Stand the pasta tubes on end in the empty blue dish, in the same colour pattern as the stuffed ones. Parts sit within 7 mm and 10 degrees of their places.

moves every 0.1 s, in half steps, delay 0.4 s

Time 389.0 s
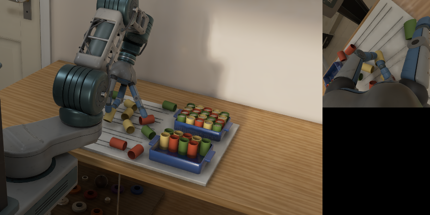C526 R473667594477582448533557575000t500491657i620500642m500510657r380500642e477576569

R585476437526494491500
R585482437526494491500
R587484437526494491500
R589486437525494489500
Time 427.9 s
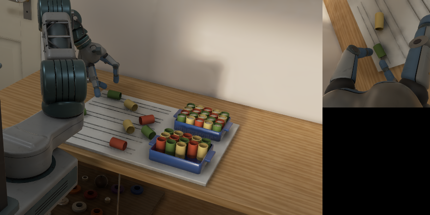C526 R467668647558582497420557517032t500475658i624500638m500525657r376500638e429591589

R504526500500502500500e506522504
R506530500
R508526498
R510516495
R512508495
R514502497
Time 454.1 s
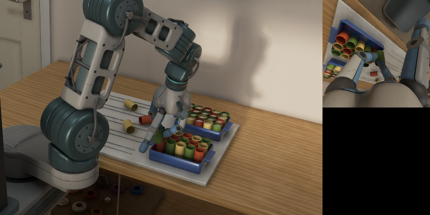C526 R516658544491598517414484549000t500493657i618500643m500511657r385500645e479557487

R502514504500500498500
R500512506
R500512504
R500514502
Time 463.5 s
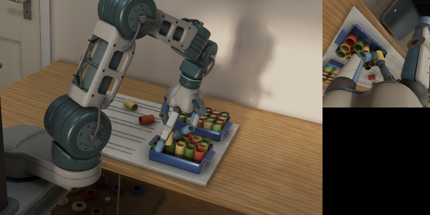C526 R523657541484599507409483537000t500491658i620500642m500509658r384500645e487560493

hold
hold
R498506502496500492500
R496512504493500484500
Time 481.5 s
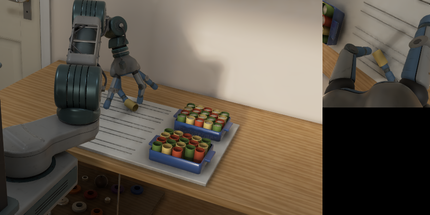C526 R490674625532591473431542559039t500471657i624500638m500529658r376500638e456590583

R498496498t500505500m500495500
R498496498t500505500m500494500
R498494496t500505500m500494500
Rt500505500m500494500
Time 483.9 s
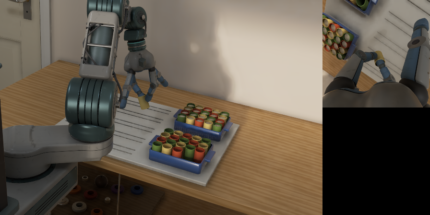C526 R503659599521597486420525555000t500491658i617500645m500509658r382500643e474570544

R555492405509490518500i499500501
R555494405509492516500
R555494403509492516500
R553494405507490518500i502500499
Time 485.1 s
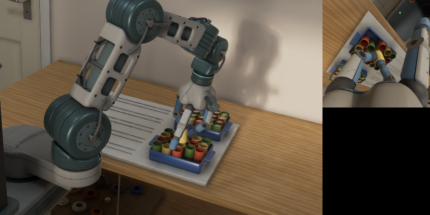C526 R534656541487599506409486539000t500491658i618500643m500509658r381500643e493563494

hold
hold
hold
hold
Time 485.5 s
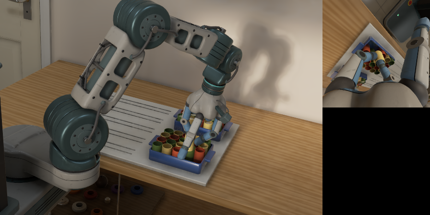C526 R538657536484598508409483537000t500491658i618500643m500509658r381500643e495564492

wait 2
R498506502492498496500
R498512502484498493500
R498514504
R500516502496500496500
R502516502
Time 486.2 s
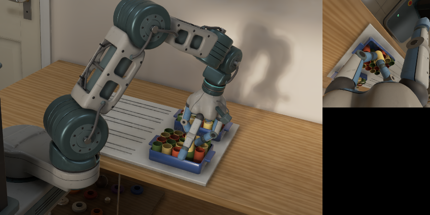C526 R538658535485599507409483538000t500491658i618500643m500509658r381500643e495564493

R500512506
R500510508
R500512504
R500514502
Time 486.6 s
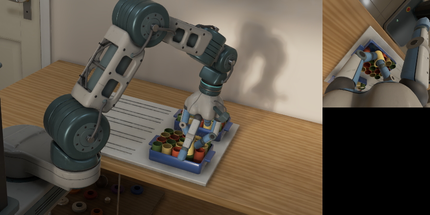C526 R538661536488599500408489538000t500491658i618500643m500509658r381500643e495565496

R498518500500500502500
R496520500
R496522500502500502500
R496522500502500504500
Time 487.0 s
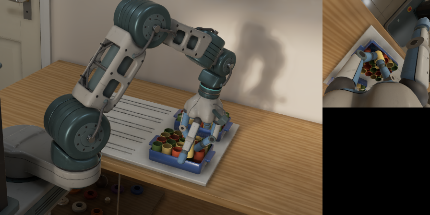C526 R538664537488599500408489538000t500491658i618500643m500509658r381500643e496566497

R496522500
R498520502
R498514500500500502500t500502499i501500499m500496498
R502508500t500501500i501500500m500499500
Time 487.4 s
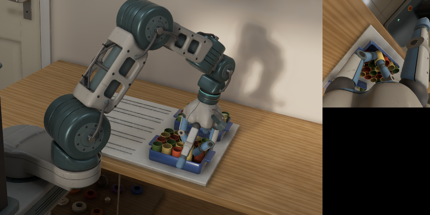C526 R537668537487599501408487538000t500491658i618500643m500509658r381500643e498568498

R504502500t500499500m500501500
R502496500502500502500t500496500m500503500
R502492498t500494500m500505500
R504494498500500502500t500494500i502500498m500506499r498500498
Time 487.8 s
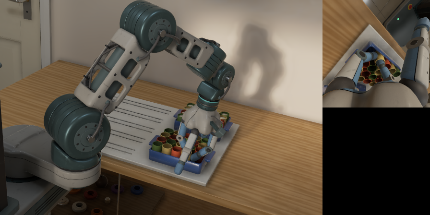C526 R536672537485599501409486538000t500491658i619500643m500509658r381500643e499569499

Rt500497500i504500497m500504499r496500497
R500500500i504500496r496500496
Rt500501500
R500498500i502500498r498500498
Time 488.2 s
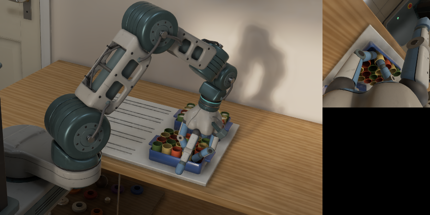C526 R537671537484599502409484538006t500487658i619500643m500512658r381500643e500569498

R500490502
R498478502i501500499r499500499
R492470504500498498500
R484468509500494496500t500494500m500505500
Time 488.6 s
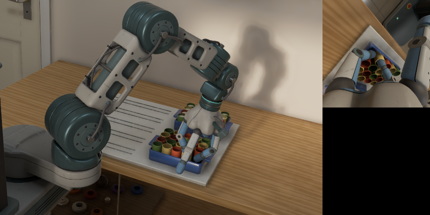C526 R537671537483599502409484538011t500485658i623500639m500515657r377500639e500569498

R467472522498488492500t500489500m500510500
R446480535495480486500
R427486548495476482500
R415488553495474480500m500503500e437482511
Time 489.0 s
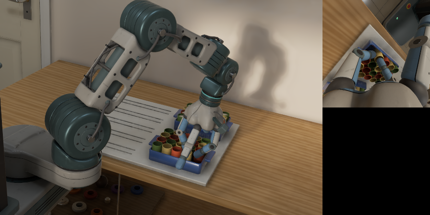C526 R536666538484599501408485537010t500486658i624500639m500515657r376500639e496566497

R411492555497472478500
R411494557499472478500
R411498557499474480500
R409500557499474482500
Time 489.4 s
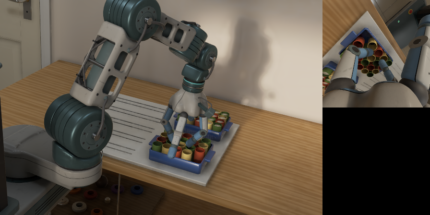C526 R524662546495600497403496523030t500475658i624500638m500524657r376500638e484561500

R409500557501474482500
R409502557503474482500
R411504557503476480500
R411504557503476480500e458510538
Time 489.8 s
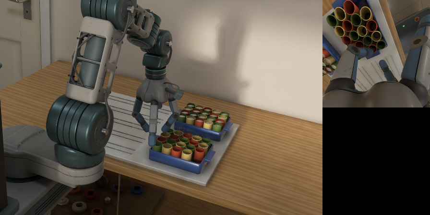C526 R505661558512599497401512503031t500475658i624500638m500525657r376500638e474559504

R409506557505474482500
R409506553507474484500
R411508557507476484500
R413508557507476482500
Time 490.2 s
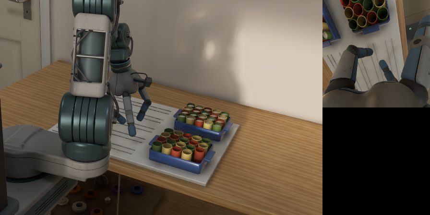C526 R486661570527596502405527484031t500475658i624500638m500525657r376500638e465559511

R411510555509474481500
R413510555509474483500e443512555
R423512550509478485500e445510555
R432512546509480487500e446516543
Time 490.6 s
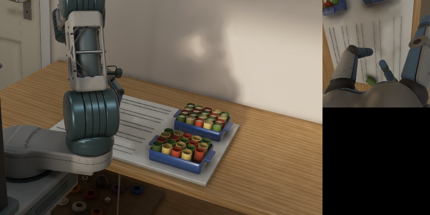C526 R467663583538592512414540469031t500475658i624500638m500525657r376500638e455562522

R444512535507482490500
R455510528506486492500
R471512522504492494500
R481512515
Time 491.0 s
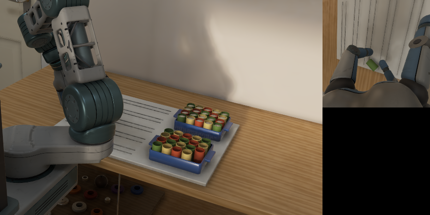C526 R449665595545586525426552458031t500475658i624500638m500525657r376500638e443565533

hold
R498502502
hold
hold
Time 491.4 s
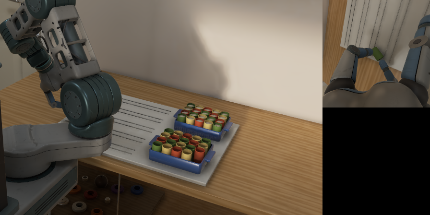C526 R441667601548582532433557453031t500475658i624500638m500525657r376500638e436568537

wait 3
R502514502
R504528502
R506530504
R506526504
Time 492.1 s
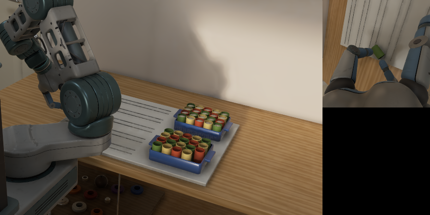C526 R440668601547582532433557454031t500475658i624500638m500525657r376500638e436568538

R508516506
R510508507
R512502507
R512500507t500506500m500495500
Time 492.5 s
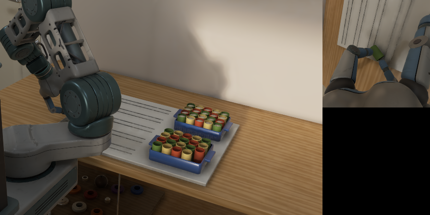C526 R441674602548582532433557454031t500475658i624500638m500525657r376500638e435571540

R508498506
R502496502t500506500
R500496500t500506500m500495500
R500496500t500506500m500495500
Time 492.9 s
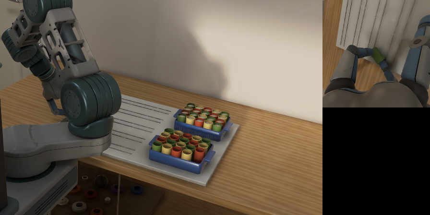C526 R444675603547582532433557454030t500476658i624500638m500525657r376500638e436571541

R500496500t500506500m500495500
R500496500t500506500m500495500
R500496500t500506500m500495500
R500496500t500506500m500495500
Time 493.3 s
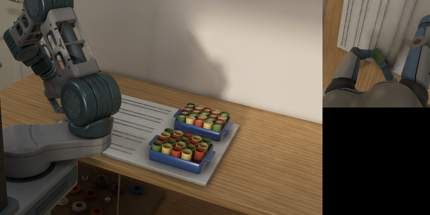C526 R444674604547582532433557454015t500484658i624500638m500519657r376500638e436571541

R500496500t500503498m500497498
R500496500i498500501m500497498r502500501
R500494500i497500502r503500502
R500490500t500503499i496500503m500496499r504500503
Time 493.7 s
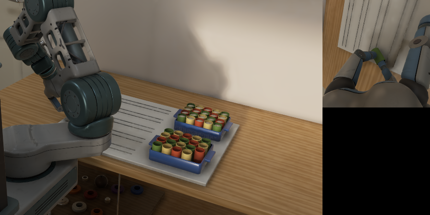C526 R444673604547582532433557454006t500490659i624500638m500514658r376500638e436570541

R500482498i496500504r504500504
R502474498i498500502r502500502
R508470496500502502500i496500503r504500503
R519470489498508506500i498500501r502500501
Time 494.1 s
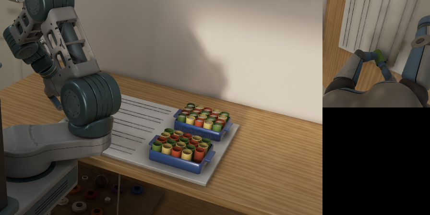C526 R444672604547582532433557454001t500492657i621500640m500512657r379500640e437570541

R541474474495514510500
R560480459491520515500i499500501r501500501
R577482448489524517500e563480452
R587484443491526519500
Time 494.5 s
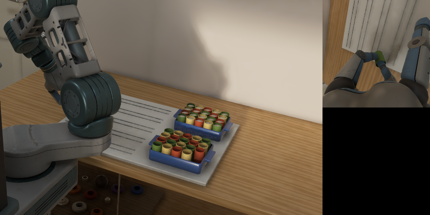C526 R446666603546583531430556455000t500493657i617500644m500511657r383500644e440566537

R589484441491526519500
R589486441491526519500
R591488439493526520500
R591490437495526520500
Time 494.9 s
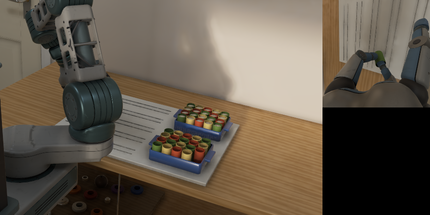C526 R461662592540590518418544465000t500493657i616500645m500511657r384500645e453561528

R591490439495526518500
R591490441497524518500
R591490439497524520500
R591492437497524520500
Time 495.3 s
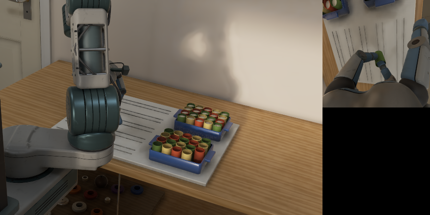C526 R480659578529596507407530480000t500493657i616500645m500511657r384500645e465557515

R591494439499524518500
R591494439501524518500
R591494437501524518500
R591496439501524518500e543518478
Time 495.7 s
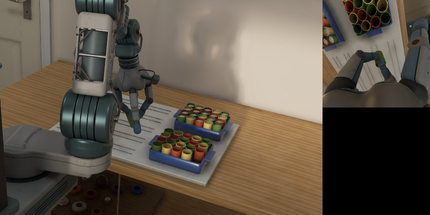C526 R500657565515599501401515497000t500493657i616500645m500511657r384500645e473556505

R589496439503524518500
R589498437505524518500
R583500443505524518500
R575502450505522516500
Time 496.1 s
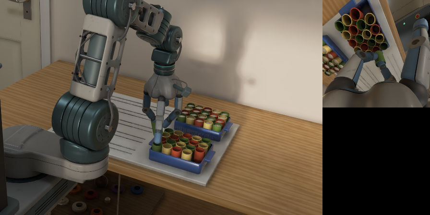C526 R519656551501600500401501515000t500493657i616500645m500511657r384500645e481558499

R562502457505518512500
R548504465505514510500
R533508476
R521508485500502502500
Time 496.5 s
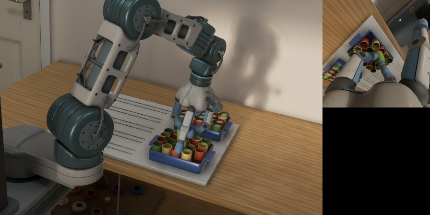C526 R536656539488599504406488531000t500493657i616500645m500511657r384500645e493562495

R510504493
R502502500
hold
hold
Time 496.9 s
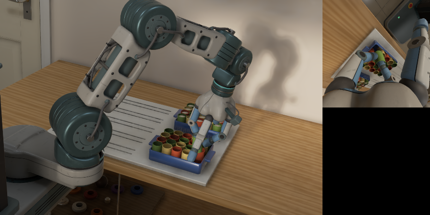C526 R544657533484598507409482537000t500493657i616500645m500511657r384500645e499565493

hold
hold
hold
R502508500
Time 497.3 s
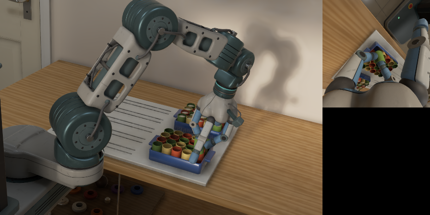C526 R544658533484598507409483537000t500493657i616500645m500511657r384500645e499565494

R504516498502500502500
R502520500
R500518502
R496514506
R496512508
R496512506
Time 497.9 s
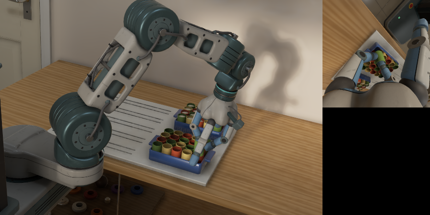C526 R545661533483598508409481537000t500493657i616500645m500511657r384500645e501566494

R498510504
R500510502
R500512500
R500514500
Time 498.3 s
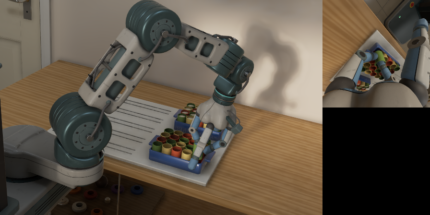C526 R544663534483598508409481537000t500493657i616500645m500511657r384500645e501567495

R500516498
R500516500
R498516500
R498514500
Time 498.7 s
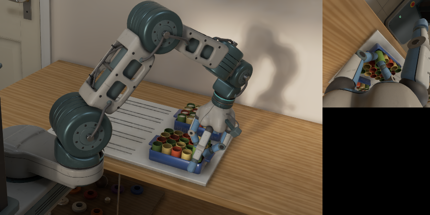C526 R544666534483598508409481537000t500493657i616500645m500511657r384500645e502568496

R500510500
R502506500t500501500m500499500
R502502500t500498500m500501500
R504502498t500495501m500503500
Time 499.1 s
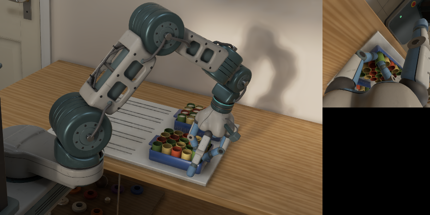C526 R544670534483598508409481537000t500493657i616500645m500511657r384500645e503569496

R504500498m500503500
Rt500495500
Rt500496500i503500497m500501500r497500497
Ri506500495r494500495
